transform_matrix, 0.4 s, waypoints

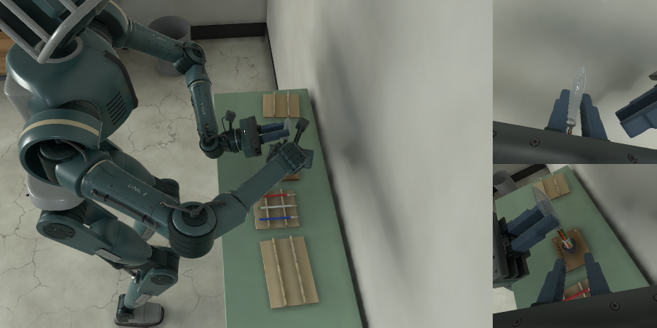R 549 -67 159, 15 64 -75, 97 -24 -2, 28. L 541 14 171, 97 0 24, 1 -100 -1, 17. Base. Camera 374 -865 1154, 4 61 -79, 100 -8 0
right matrix: 0.193 0.969 0.151 0.549 0.725 -0.245 0.644 -0.067 0.661 -0.015 -0.750 0.159; gripper: 0.028
left matrix: -0.237 0.006 0.971 0.541 -0.011 -1.000 0.004 0.014 0.971 -0.009 0.237 0.171; gripper: 0.017
base: 0.000 0.000 0.000

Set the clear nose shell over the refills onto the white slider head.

right matrix: 0.193 0.969 0.151 0.549 0.725 -0.245 0.644 -0.067 0.662 -0.015 -0.750 0.159
left matrix: -0.237 0.007 0.971 0.541 -0.011 -1.000 0.004 0.014 0.971 -0.009 0.237 0.161; gripper: 0.012
